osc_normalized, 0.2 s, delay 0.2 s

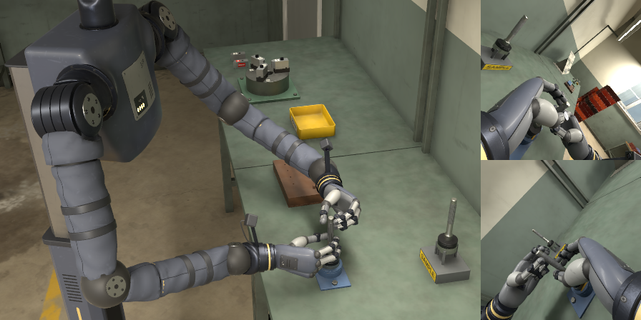R 536 -18 101, 56 83 -9, 83 -56 0, 15, tips 14 33 124, 21 62 125, 5 63 126, -10 43 56, -22 41 51. L 540 -11 146, -29 -96 -3, -96 29 0, 16, tips 16 -29 125, 24 -61 124, 10 -61 124, -10 -43 56, -22 -42 51. Base. Camera 635 -1153 1023, -21 82 -53, 97 22 -5

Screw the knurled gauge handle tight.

[-0.097, -0.120, 0.039, -0.018, 0.014, 0.035, -0.24, 0.000, -0.010, 0.000, 0.002, 0.008, 0.000, -0.001, 0.013, 0.000, 0.000, -0.005, 0.013, 0.001, -0.003, 0.009, 0.014, 0.129, 0.030, 0.032, -0.011, 0.006, -0.26, 0.000, 0.015, -0.001, -0.006, -0.013, -0.002, -0.008, -0.019, 0.001, 0.000, 0.002, 0.010, 0.003, 0.005, 0.012, 0.000, 0.000, 0.000]
